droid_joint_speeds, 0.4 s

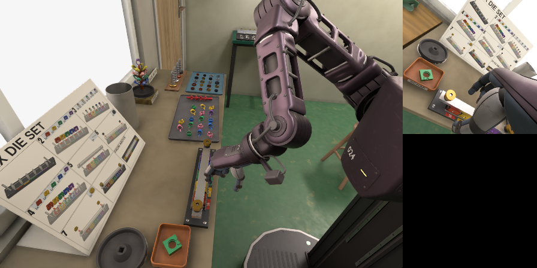R joints 124 4 -119 120 76 -72 128, 418 54 169, -1 0 -100, 98 -19 -1, 33, tips 12 8 105, 13 70 105, 5 37 62, -9 34 55, -18 33 50. Torso joints 602. Camera 444 370 568, 7 -77 -63, -99 -12 3

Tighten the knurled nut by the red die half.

done
